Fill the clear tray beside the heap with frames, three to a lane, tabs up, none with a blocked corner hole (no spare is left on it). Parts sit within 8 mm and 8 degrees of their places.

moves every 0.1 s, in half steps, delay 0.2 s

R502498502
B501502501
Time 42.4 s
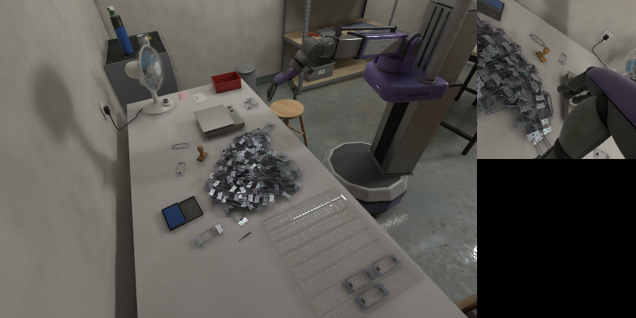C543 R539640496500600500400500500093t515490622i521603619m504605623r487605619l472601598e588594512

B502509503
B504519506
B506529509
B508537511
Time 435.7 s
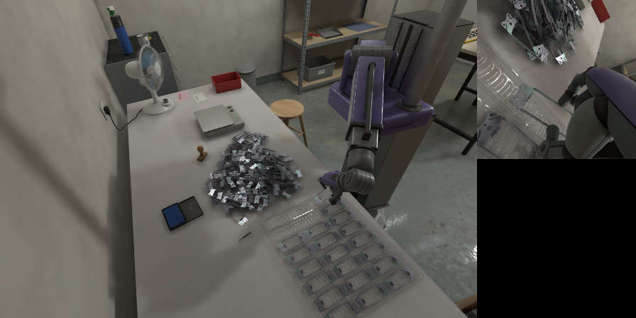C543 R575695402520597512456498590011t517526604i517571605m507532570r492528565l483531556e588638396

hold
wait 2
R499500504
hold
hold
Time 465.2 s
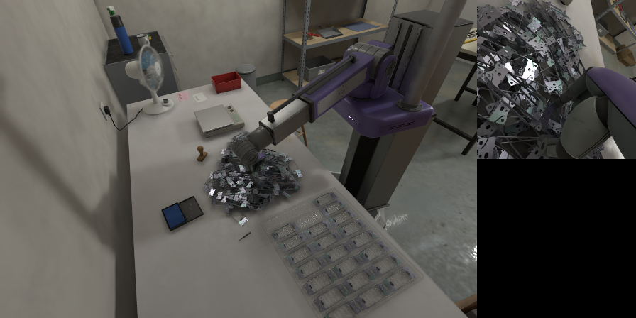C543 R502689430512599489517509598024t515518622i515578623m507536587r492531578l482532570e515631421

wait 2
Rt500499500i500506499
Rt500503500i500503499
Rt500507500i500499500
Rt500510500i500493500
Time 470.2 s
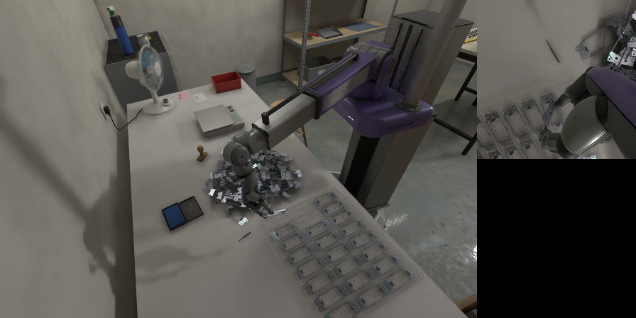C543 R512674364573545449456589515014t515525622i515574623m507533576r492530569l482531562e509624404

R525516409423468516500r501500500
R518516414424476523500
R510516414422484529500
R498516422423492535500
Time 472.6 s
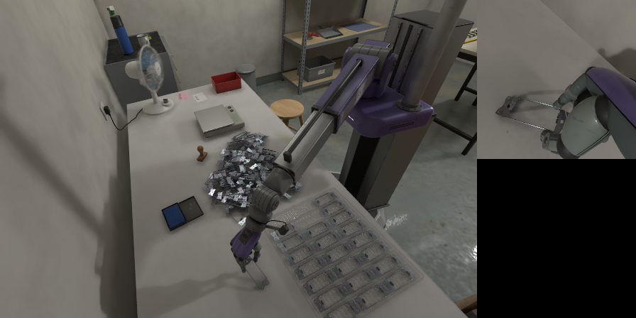C543 R493697337502600498421500439014t514525622i515574623m506533578r492530571l483531563e527641378

R505472497532500525500
R508446493
R508436491507500506500
R509444494
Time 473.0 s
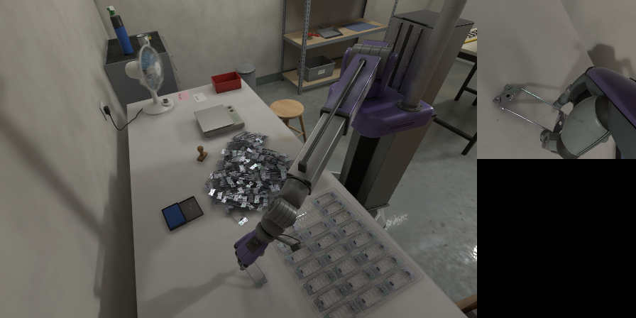C543 R493693338484597519421500439014t514525622i515574623m506533578r492530571l483531563e534638368

R507460495t502506499
hold
hold
R500498502
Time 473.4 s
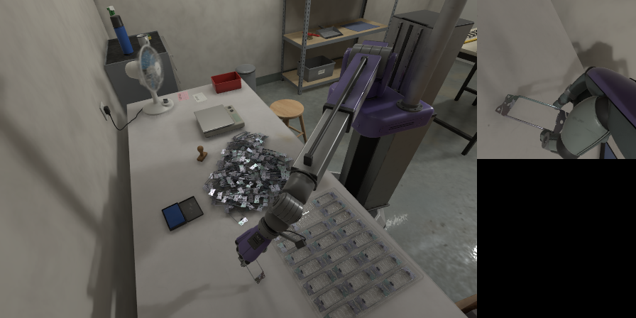C543 R494685336484597520421500439014t515525622i515574623m506533578r492530571l483531563e536631367

hold
hold
R513492505496508497500
R529488506491520492500
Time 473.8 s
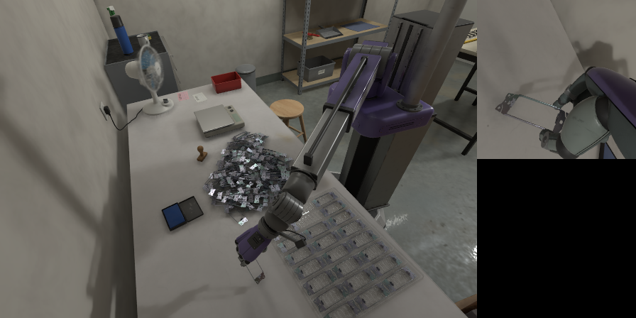C543 R494685336484597521421500439014t515525622i515574623m506533578r492530571l483531563e536631367

R561480513484540487500
R588478521477560481500
R608478531475574481500
R614482540474582480500
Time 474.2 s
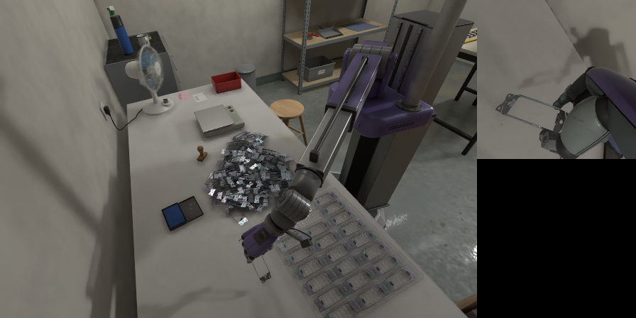C543 R504683338495599514409502458014t515525622i515574623m506533578r492530571l483531563e543628367

R614488551477586485500
R612496560478588487500
R608506570483588492500
R605514581488590498500
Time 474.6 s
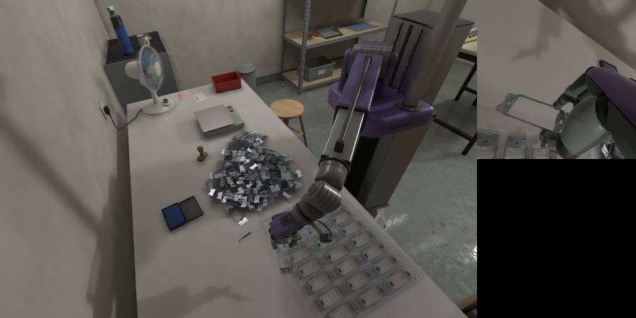C543 R526681346508600495401509512014t515525622i515574623m506533578r492530571l483531563e561624371

R603522593493590503500
R599530603496588507500
R589534609501580513500
R581536609505574515500
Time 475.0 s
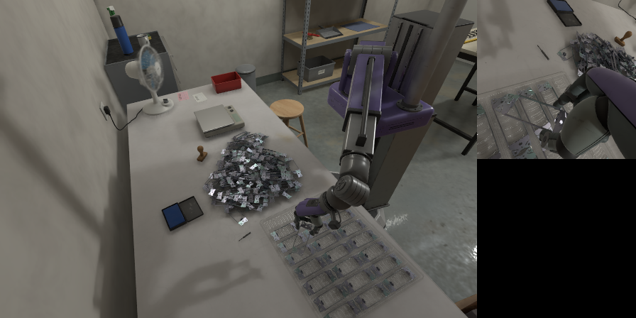C543 R545684362500599484424510564014t515525622i515574623m506533578r492530571l483531563e578628378

R564530595507560516500
R544524571508542512500
R524514542507524508500
R510506519
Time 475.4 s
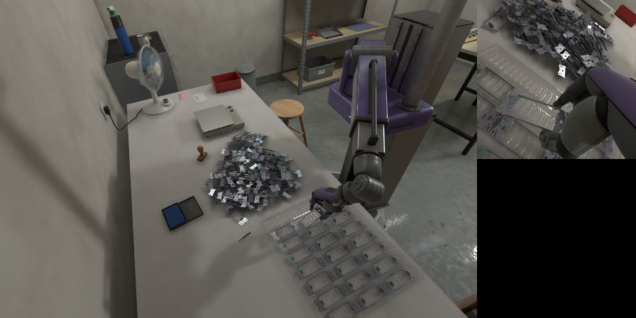C543 R558690380484598490455502589014t515525622i515574623m506533578r492530571l483531563e589635385

hold
hold
hold
hold
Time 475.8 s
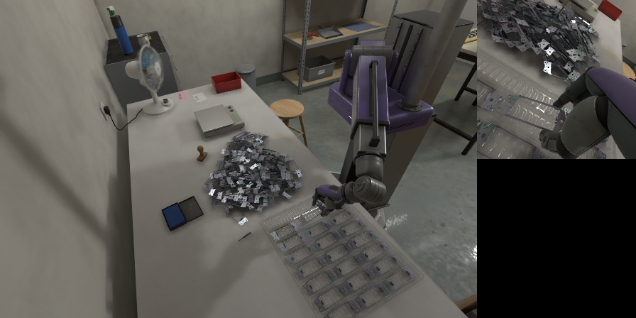C543 R559691382483598492459500591014t515525622i515574623m506533578r492530571l483531563e589636385

R500500502
hold
R498500500
hold
hold
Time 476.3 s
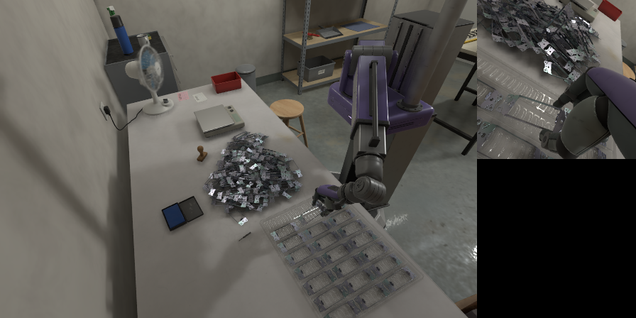C543 R559691382483598493459500591014t515525622i515574623m506533578r492530571l483531563e589636385

hold
R500508502
R497518504
R497530504
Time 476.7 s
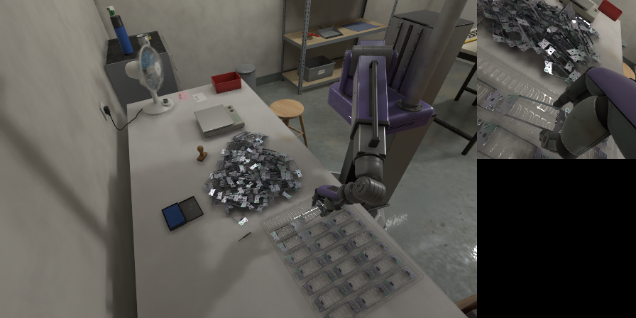C543 R559692382483598493459500591014t515525622i515574623m506533578r492530571l483531563e589636385

R499534504
R502528502
R502516502
R502506502
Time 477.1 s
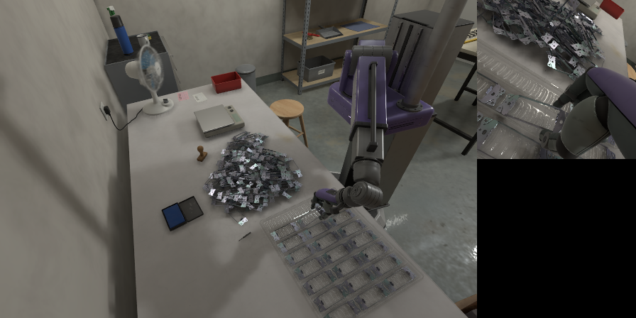C543 R558698382483598493459500591014t515525622i515574623m506533578r492530571l483531563e589641385

hold
R500500502
hold
hold
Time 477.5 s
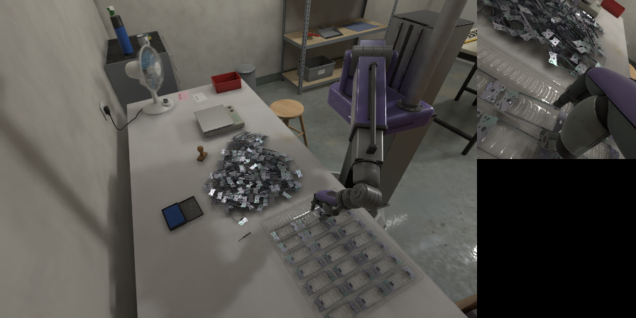C543 R559699382483598493459500591014t515525622i515574623m506533578r492530571l483531563e589642385

Rt500503499i500497500
R500496502t499500500i500499500l499500500
Rt500499500i500501500l499500500
R500494502t500499500l501500500
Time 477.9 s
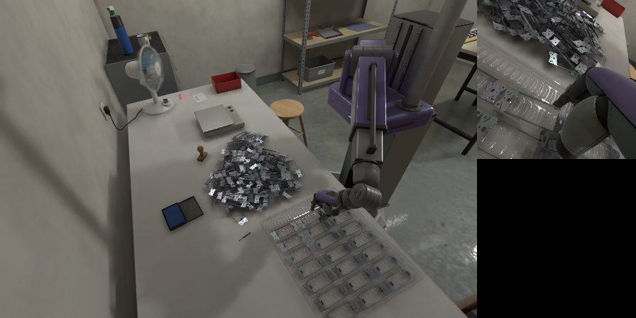C543 R558699382483598493459500591015t515525622i515575623m506533578r492530571l482531563e589642385

Rt500499500i500501500l501500500
R500494502t500499500i500501500
R500486502t500495500i500505500r500500501l500500501
R498472502500502500500t500494500i500503500m500501503r500501503l500500504
